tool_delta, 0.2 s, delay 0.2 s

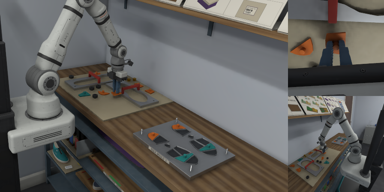R -91 708 1627, 0 100 0, 72 0 -69, 12. Base. Camera 763, 4 41 91, 100 -9 0

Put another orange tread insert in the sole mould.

R498595451500500532489 B500500500
